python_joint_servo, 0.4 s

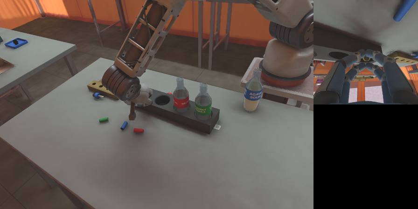R joints 34 46 92 -37 68 52, 669 -416 69, -55 -30 -78, 46 -89 1, 0, tips 19 -7 147, 18 7 147, -18 6 146, -18 -8 146. Torso joints 372. Base. Camera 1123 28 582, -58 -48 -66, -54 83 -13
arm.servo_j([0.587, 0.808, 1.597, -0.642, 1.186, 0.901])
arm.gripper.move(0.000)
arm.move_thumb(0.019, -0.007, 0.147)
arm.move_index(0.018, 0.007, 0.147)
arm.move_middle(-0.018, 0.006, 0.146)
arm.move_ring(-0.018, -0.008, 0.146)
torso.move(0.372)
base.move(0.000, 0.000, 0.000)

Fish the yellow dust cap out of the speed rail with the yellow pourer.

arm.servo_j([0.663, 0.704, 1.680, -0.501, 1.013, 0.780])
arm.gripper.move(0.021)
arm.move_thumb(0.019, -0.019, 0.147)
arm.move_index(0.018, 0.019, 0.147)
arm.move_middle(-0.018, 0.017, 0.147)
arm.move_ring(-0.018, -0.017, 0.147)
